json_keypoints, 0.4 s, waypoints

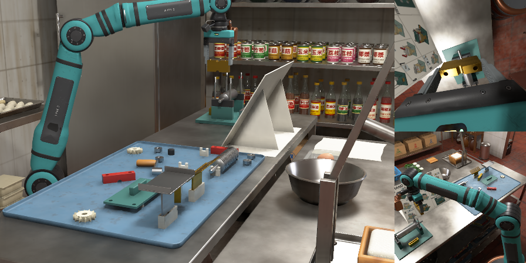R 635 392 256, 0 -1 -100, -100 -2 0, 90. Base. Camera 1487 -1485 495, -44 87 -25, 89 45 0
{"arm": {"points": [635.1, 392.8, 376.0, 690.1, 393.2, 256.0, 580.4, 390.7, 255.9]}, "base": [0.0, 0.0, 0.000]}

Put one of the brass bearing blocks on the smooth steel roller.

{"arm": {"points": [639.2, 432.4, 359.7, 688.7, 437.9, 239.6, 589.6, 426.1, 239.7]}}
